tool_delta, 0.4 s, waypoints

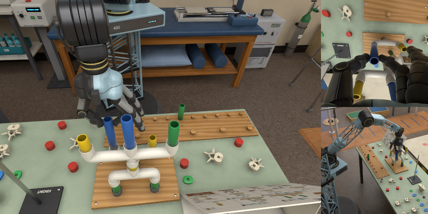R -142 418 382, 0 100 -1, 99 0 11, 21, tips 0 -24 175, 30 95 176, 0 21 178, -30 95 176. Base. Camera 1421, 2 69 73, 100 -2 0

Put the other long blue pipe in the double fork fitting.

R500501510500498500485t500511496i500501499m500485494r500501499 B500500500
